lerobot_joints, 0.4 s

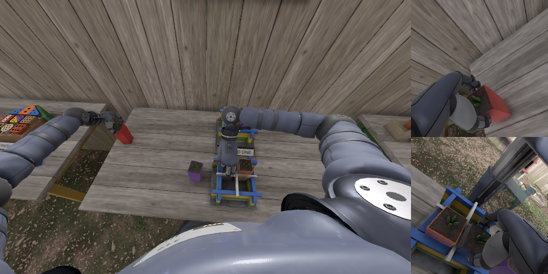R joints 57 49 -77 112 102 -93 -99, 326 -178 153, 0 -1 -100, -94 34 0, 52, tips 15 11 125, 23 77 125, 7 78 125, -10 42 56, -22 42 51. L joints 65 42 -77 61 74 -40 4, 694 316 127, 0 0 -100, -96 26 0, 51, tips 15 -13 124, 24 -79 125, 6 -79 125, -10 -43 56, -22 -42 51. Torso joints 800. Base. Camera 120 -19 701, 56 -15 -82, -26 -97 0
{"right_j1.pos": 56.6, "right_j2.pos": 48.8, "right_j3.pos": -77.0, "right_j4.pos": 112.0, "right_j5.pos": 101.7, "right_j6.pos": -92.7, "right_j7.pos": -98.7, "right_grip.pos": 54, "right_thumb_x.pos": 14.5, "right_thumb_y.pos": 10.5, "right_thumb_z.pos": 124.5, "right_index_x.pos": 23.2, "right_index_y.pos": 77.2, "right_index_z.pos": 125.2, "right_middle_x.pos": 6.6, "right_middle_y.pos": 77.6, "right_middle_z.pos": 125.4, "right_ring_x.pos": -10.1, "right_ring_y.pos": 42.4, "right_ring_z.pos": 56.1, "right_little_x.pos": -22.0, "right_little_y.pos": 42.0, "right_little_z.pos": 50.9, "left_j1.pos": 65.1, "left_j2.pos": 42.3, "left_j3.pos": -77.5, "left_j4.pos": 60.6, "left_j5.pos": 74.0, "left_j6.pos": -40.2, "left_j7.pos": 3.9, "left_grip.pos": 53, "left_thumb_x.pos": 14.8, "left_thumb_y.pos": -13.5, "left_thumb_z.pos": 124.3, "left_index_x.pos": 23.5, "left_index_y.pos": -79.3, "left_index_z.pos": 125.2, "left_middle_x.pos": 6.0, "left_middle_y.pos": -79.5, "left_middle_z.pos": 125.1, "left_ring_x.pos": -9.9, "left_ring_y.pos": -43.2, "left_ring_z.pos": 55.8, "left_little_x.pos": -22.0, "left_little_y.pos": -41.9, "left_little_z.pos": 51.1, "t1.pos": 800.1, "forward.pos": 0.0, "left.pos": 0.0, "turn_left.pos": 0.0}

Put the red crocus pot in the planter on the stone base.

{"right_j1.pos": 57.7, "right_j2.pos": 49.5, "right_j3.pos": -75.8, "right_j4.pos": 113.5, "right_j5.pos": 103.5, "right_j6.pos": -93.6, "right_j7.pos": -97.0, "right_grip.pos": 64, "right_thumb_x.pos": 14.4, "right_thumb_y.pos": 4.9, "right_thumb_z.pos": 124.5, "right_index_x.pos": 23.2, "right_index_y.pos": 82.5, "right_index_z.pos": 125.3, "right_middle_x.pos": 6.7, "right_middle_y.pos": 82.9, "right_middle_z.pos": 125.5, "right_ring_x.pos": -10.5, "right_ring_y.pos": 41.9, "right_ring_z.pos": 56.7, "right_little_x.pos": -21.6, "right_little_y.pos": 42.0, "right_little_z.pos": 50.7, "left_j1.pos": 66.8, "left_j2.pos": 45.8, "left_j3.pos": -76.7, "left_j4.pos": 68.6, "left_j5.pos": 73.5, "left_j6.pos": -43.6, "left_j7.pos": 4.9, "left_grip.pos": 38, "left_thumb_x.pos": 15.3, "left_thumb_y.pos": -31.5, "left_thumb_z.pos": 121.3, "left_index_x.pos": 22.5, "left_index_y.pos": -69.4, "left_index_z.pos": 124.2, "left_middle_x.pos": 6.4, "left_middle_y.pos": -69.5, "left_middle_z.pos": 123.1, "left_ring_x.pos": -10.0, "left_ring_y.pos": -43.4, "left_ring_z.pos": 55.7, "left_little_x.pos": -21.7, "left_little_y.pos": -42.0, "left_little_z.pos": 51.1, "t1.pos": 800.2, "forward.pos": 0.1, "left.pos": 0.0, "turn_left.pos": 0.0}
